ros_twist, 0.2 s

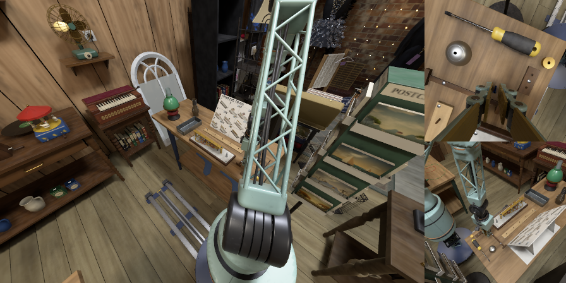R 259 -437 823, 0 0 -100, -24 97 0, 14. Base. Camera 35 149 1598, 48 -53 -70, -74 -67 0

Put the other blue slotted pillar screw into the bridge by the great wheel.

twist: {linear: {x: 0.001, y: -0.002, z: -0.026}, angular: {x: 0.00, y: 0.00, z: -0.09}}
gripper: {position: 0.014}
cmd_vel: {linear: {x: 0.000, y: 0.000}, angular: {z: 0.00}}
